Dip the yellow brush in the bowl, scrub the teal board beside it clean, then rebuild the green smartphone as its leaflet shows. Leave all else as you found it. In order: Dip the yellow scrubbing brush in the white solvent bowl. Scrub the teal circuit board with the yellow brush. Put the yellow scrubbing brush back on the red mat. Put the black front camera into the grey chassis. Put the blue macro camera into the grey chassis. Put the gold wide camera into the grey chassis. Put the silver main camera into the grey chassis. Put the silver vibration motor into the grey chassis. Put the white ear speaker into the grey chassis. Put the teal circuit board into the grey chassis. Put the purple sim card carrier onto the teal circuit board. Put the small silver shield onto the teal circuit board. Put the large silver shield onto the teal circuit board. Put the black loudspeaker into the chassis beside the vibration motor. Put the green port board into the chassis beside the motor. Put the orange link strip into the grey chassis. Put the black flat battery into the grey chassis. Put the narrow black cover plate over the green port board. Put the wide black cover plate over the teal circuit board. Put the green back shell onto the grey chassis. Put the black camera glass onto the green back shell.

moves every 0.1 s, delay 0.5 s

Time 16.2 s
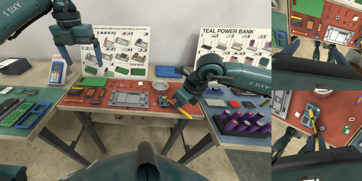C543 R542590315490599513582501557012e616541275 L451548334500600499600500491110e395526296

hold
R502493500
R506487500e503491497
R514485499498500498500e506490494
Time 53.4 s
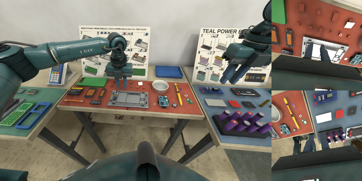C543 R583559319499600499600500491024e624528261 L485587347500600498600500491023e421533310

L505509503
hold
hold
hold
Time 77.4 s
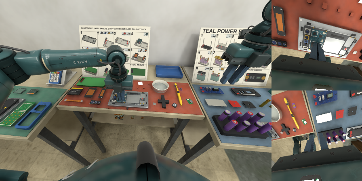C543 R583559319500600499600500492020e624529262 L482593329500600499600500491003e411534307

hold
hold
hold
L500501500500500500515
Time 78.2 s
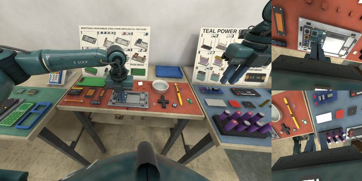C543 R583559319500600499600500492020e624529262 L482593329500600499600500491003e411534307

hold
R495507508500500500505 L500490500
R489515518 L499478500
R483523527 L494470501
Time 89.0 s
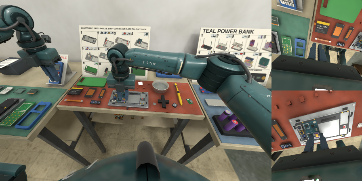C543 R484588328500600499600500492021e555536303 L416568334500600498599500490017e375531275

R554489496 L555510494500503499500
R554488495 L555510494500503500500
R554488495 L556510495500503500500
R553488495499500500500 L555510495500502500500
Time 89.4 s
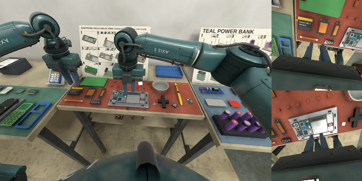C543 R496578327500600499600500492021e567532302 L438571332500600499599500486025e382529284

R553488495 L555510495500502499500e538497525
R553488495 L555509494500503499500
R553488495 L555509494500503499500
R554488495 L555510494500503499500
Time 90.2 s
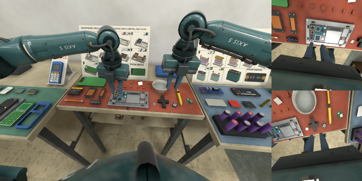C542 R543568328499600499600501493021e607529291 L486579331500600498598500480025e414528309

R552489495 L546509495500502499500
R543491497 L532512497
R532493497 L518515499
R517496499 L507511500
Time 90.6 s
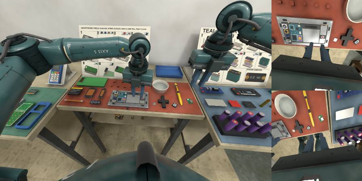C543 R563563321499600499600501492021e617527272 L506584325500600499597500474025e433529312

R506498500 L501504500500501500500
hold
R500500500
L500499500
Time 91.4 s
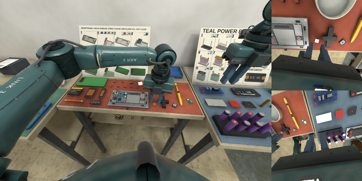C543 R583559319500600498600500492021e624528261 L521590323500600499596499472025e447533313

hold
hold
hold
hold
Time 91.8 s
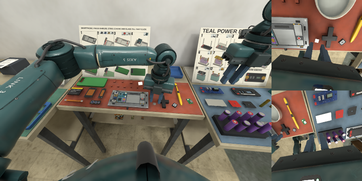C543 R583559319500600498600500492021e624528261 L521590323500600499596499472025e447533313

hold
hold
hold
L500501500
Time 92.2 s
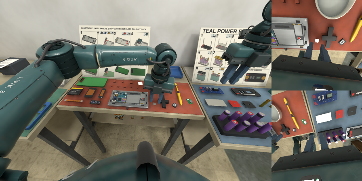C543 R583559319500600498600500492021e624528261 L521589323500600499596499472025e447532313

hold
hold
hold
hold
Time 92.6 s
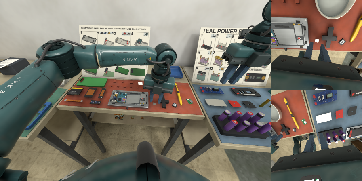C543 R583559319500600498600500492021e624528261 L521589323500600499596499472025e447532313

hold
hold
L500504500500500500495
L499508500
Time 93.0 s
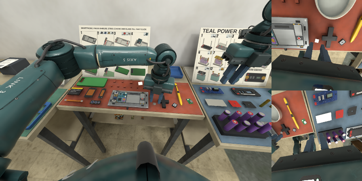C543 R583559319500600498600500492021e624528261 L521590323500600499596499472025e447533313

L499511500
L500511500
L500511500
L500509500
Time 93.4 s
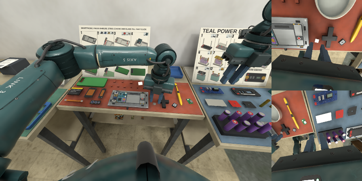C543 R583559319500600498600500492021e624528261 L521590323500600499596499472022e447533313

L500506500
hold
L500500500
hold
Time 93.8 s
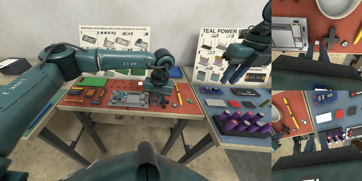C543 R583559319500600498600500492021e624528261 L521595323500600499596499472020e447535313

hold
hold
L500499500500500500495
hold
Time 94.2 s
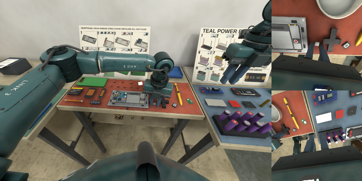C543 R583559319500600498600500492021e624528261 L521596323500600499596499472020e447536313

L500500500500500500497
hold
hold
hold
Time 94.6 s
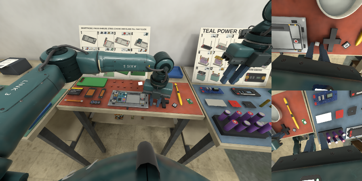C543 R583559319500600498600500492021e624528261 L521596323500600499596499472015e447536313

L500488500
L499477500500499500500
L494476502500493500500
L489484504500486500500
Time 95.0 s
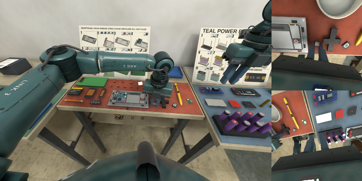C543 R583559319500600498600500492021e624528261 L521596323500600499596499472013e447536313

L482491508500478500500
L478496509500471500500
L475500510500468500500
L474501510500467500500e476496498
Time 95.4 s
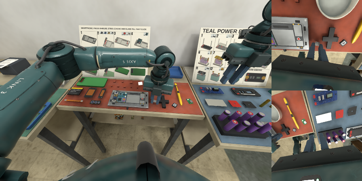C542 R585558325500600498600500493021e627527268 L522589328500600499597499477013e448532316

L474500510500467500500e476495497
L474500510500467500500e478497497
L473500510499467500500e477498496
L473500510499467500500
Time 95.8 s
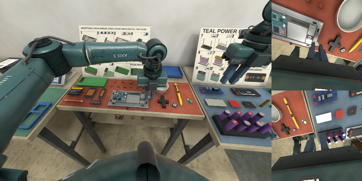C542 R585558325500600498600500493021e627527268 L514587331501600499599500515013e440530316

L474500510500467500500
L474500510500467500500
L474500511500467500500
L474500510500467500500
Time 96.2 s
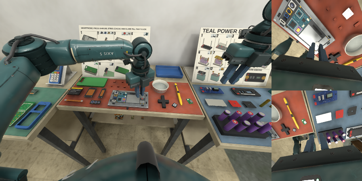C542 R585558325500600498600500493021e627527268 L502587335501600499581500559013e430529314

L478501508500469501500
L482502507500472501500
L487507505500482500500
L492512503
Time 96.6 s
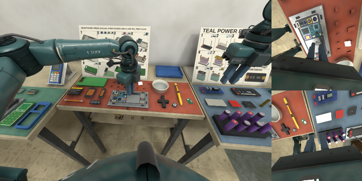C542 R585558325500600498600500493021e627527268 L491586339501600499544500590013e422529312

L496510501
hold
hold
hold
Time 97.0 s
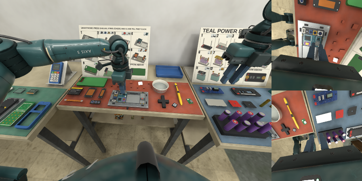C543 R583559319500600498600500492021e624528261 L482588339501600499510501600013e414529307

hold
hold
hold
L500502501
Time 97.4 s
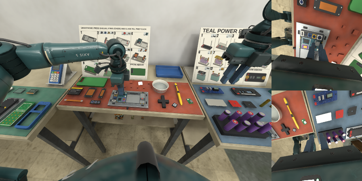C542 R585558325500600498600500493021e627527268 L483590342501600499508501600013e415530310

L500504501500499500500
L500505501
L500504500
L500503500
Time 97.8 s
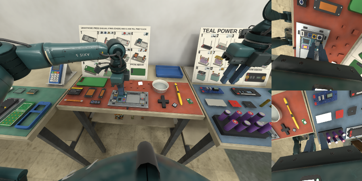C543 R583559319500600498600500492021e624528261 L481591339501600499510501600013e413531307

L500503500
hold
hold
hold
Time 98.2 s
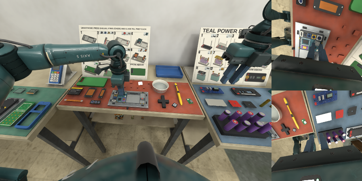C543 R583559319500600498600500492021e624528261 L481592339501600499509501600014e413531307

L500501500
L500500500
L500499500
hold
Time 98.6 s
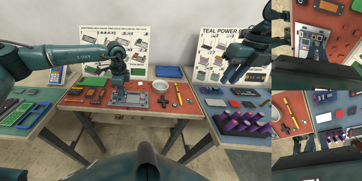C542 R585558325500600498600500493021e627527268 L483592343501600499507501600013e415531310

hold
hold
hold
hold
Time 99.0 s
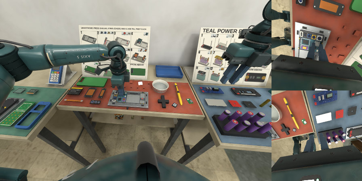C542 R585558325500600498600500493021e627527268 L483592343501600499507501600013e415531310

hold
L500501500
L500501500500500500508
hold
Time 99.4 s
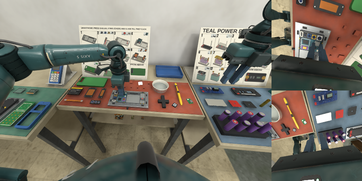C543 R583559319500600498600500492021e624528261 L481592339501600499509501600013e413531307

hold
hold
hold
hold
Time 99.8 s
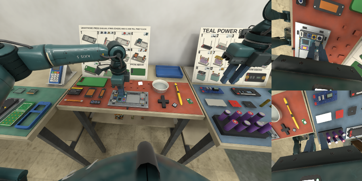C543 R583559319500600498600500492021e624528261 L481592339501600499509501600015e413531307

L502490502
L504481504500502500514
L508482507500511500500
L511492511500522500500
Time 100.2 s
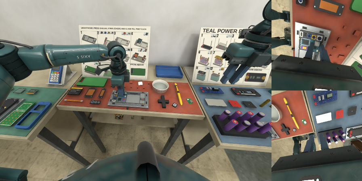C543 R583559319500600498600500492021e624528261 L481592339501600499509501600021e413531307

L516498515500530500500
L519500518500533500500
L520500520500534500500e527499507
L520500520501533500500
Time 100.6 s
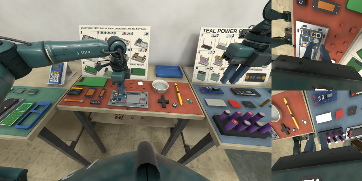C543 R583559319500600498600500492021e624528261 L482587341501600499515501599035e415529308

L520499520501534500500
L520500519500534500500
L520500520500534500500
L520500520501534500500
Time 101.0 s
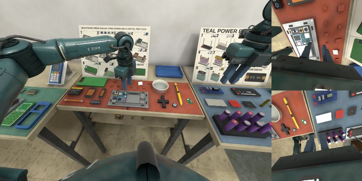C543 R583559319500600498600500492021e624528261 L490587348501600498557501582035e425530311

L519500518501534500500
L516502516500531500500
L512507512500521500500
L508511508501511500500
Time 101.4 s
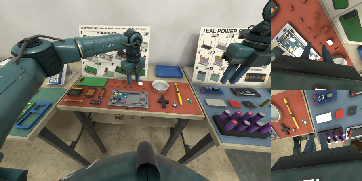C543 R583559319500600498600500492021e624528261 L498586356501600498589500547035e437531313

L504509504
hold
hold
hold
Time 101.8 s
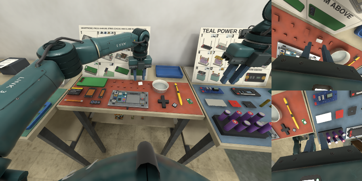C542 R585558325500600498600500493021e627527268 L506587367500600498600500509035e452533316

hold
hold
hold
L499501502511499499495
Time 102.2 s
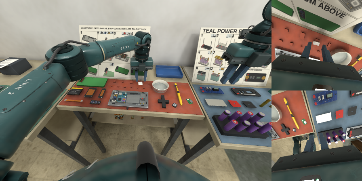C543 R583559319500600498600500492021e624528261 L506590364500600499600500503035e452534312

L499502502522499498500
L499502501528499496500
L500502501528499496500
L500504500523499497500
